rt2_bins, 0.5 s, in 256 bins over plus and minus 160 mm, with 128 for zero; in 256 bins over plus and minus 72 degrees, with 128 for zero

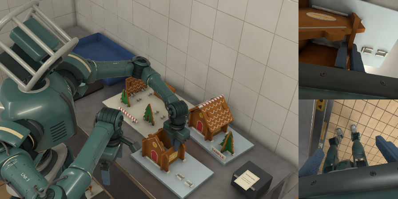R 336 -108 1170, 0 0 -100, 0 -100 0, 110. L 483 239 969, 0 0 -100, 85 -53 0, 8. Base. Camera 634 -852 2061, -19 77 -61, 97 26 2

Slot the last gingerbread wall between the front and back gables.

0 128 128 128 128 128 128 0 128 128 123 128 128 128 237 128 128 128
